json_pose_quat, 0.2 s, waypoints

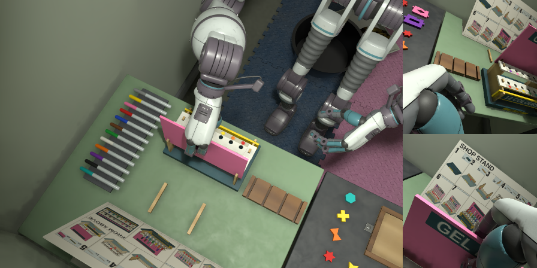R 645 -155 199, 7 -1 -100, 99 16 7, 1, tips 22 45 153, 29 66 155, 6 66 155. L 376 75 112, 1 -85 -52, -93 -20 30, 40, tips 21 -28 153, 30 -88 155, 6 -88 154. Camera 927 47 1147, -30 -22 -93, -57 82 -1
{"right": {"position": [0.645, -0.155, 0.199], "rotation": [0.031, 0.649, 0.759, 0.020], "gripper": 0.001, "thumb": [0.022, 0.045, 0.153], "index": [0.029, 0.066, 0.155], "middle": [0.006, 0.066, 0.155]}, "left": {"position": [0.376, 0.075, 0.112], "rotation": [0.399, 0.721, -0.492, 0.281], "gripper": 0.040, "thumb": [0.021, -0.028, 0.153], "index": [0.030, -0.088, 0.155], "middle": [0.006, -0.088, 0.154]}}

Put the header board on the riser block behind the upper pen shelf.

{"right": {"position": [0.646, -0.158, 0.198], "gripper": 0.000, "thumb": [0.023, 0.058, 0.149], "index": [0.029, 0.057, 0.151], "middle": [0.006, 0.060, 0.153]}, "left": {"thumb": [0.021, -0.027, 0.153]}}
